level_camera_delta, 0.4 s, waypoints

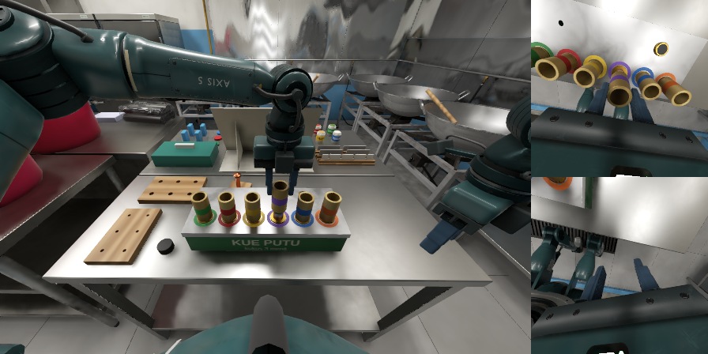R 304 273 176, 0 100 0, 90 0 43, 50. L 34 270 301, 0 100 0, 100 0 -1, 37. Base. Head 1 38. Camera 468, 0 62 79, 100 0 0

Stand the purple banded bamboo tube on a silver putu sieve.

R500500500500500500500 L500506501501501499463 B500500500
